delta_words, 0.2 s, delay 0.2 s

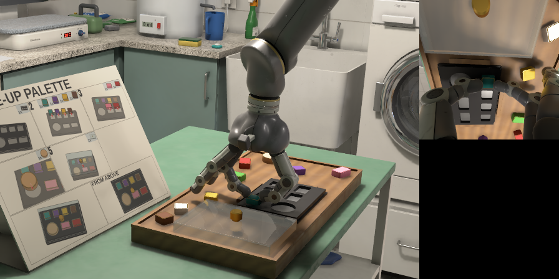R 106 496 1274, -4 100 2, -89 -4 44, 18, tips 0 -24 158, 30 111 168, 0 18 160, -30 111 168. Camera 548, 1 29 96, 100 -4 0

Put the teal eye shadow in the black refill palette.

R down 3 close 15t500502499i500501499m500498499r500501499
